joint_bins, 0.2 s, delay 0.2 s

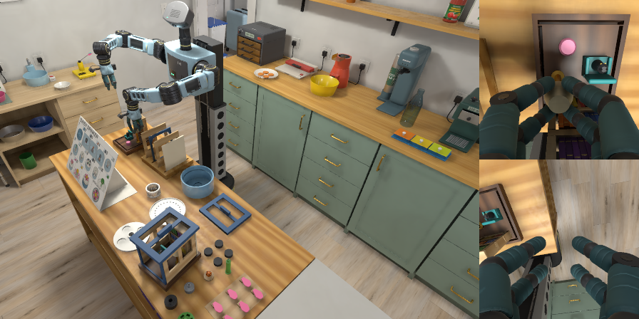R joints 104 69 -92 117 -81 98 -32, 414 -279 283, 0 -1 -100, -17 -99 1, 27, tips 19 -22 131, 19 22 131, -19 21 131, -19 -21 131. L joints 92 14 -108 96 -94 71 -5, 430 -12 118, 7 -2 -100, 4 -100 3, 6, tips 19 10 132, 19 -12 132, -19 -11 131, -19 11 132. Torso joints 721. Base. Camera 1015 1425 1100, -55 -55 -63, -73 69 4

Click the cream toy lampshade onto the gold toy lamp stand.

128 128 128 128 128 128 128 63 128 128 128 128 128 128 128 128 128 128 128 128 127 128 127 128 127 127 129 0 128 128 128 128 128 128 128 128 128 128 128 128 128 128 128 128
